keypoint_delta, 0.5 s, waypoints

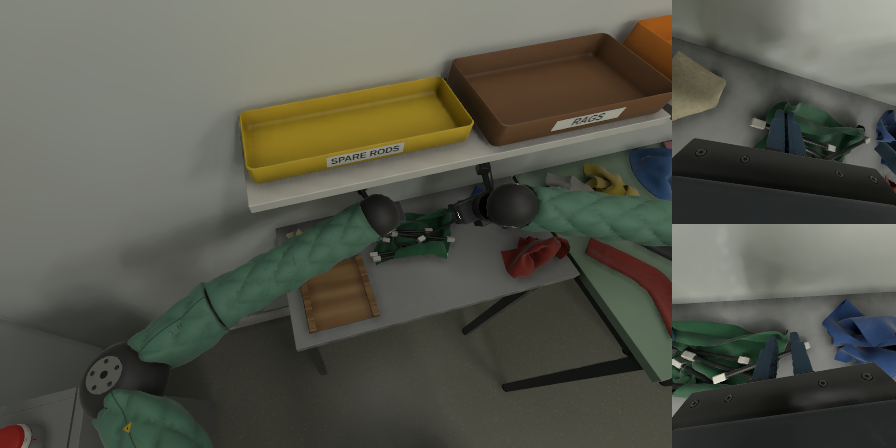R 297 679 468, -14 81 57, 92 -10 38, 18. L 103 707 445, 17 86 49, 94 -29 19, 2. Base. Camera 748, -2 85 52, 100 3 0

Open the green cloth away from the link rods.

R510488481501514474491507490 L471501510546493477558497480 B500500500
